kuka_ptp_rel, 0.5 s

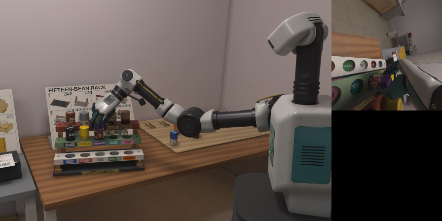R joints 73 12 55 36 -89 -78, 731 -283 173, 44 -17 -88, 36 93 0, 32, tips 16 22 124, 24 69 126, 6 69 125, -10 43 56, -22 42 51. Torso joints 290. Base. Camera 240 888 612, 17 -94 -28, -98 -19 4

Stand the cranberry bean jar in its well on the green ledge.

PTP_REL {A1 -0.93, A2 -0.11, A3 -0.11, A4 0.04, A5 0.96, A6 -0.41}
GRIP(17.2)
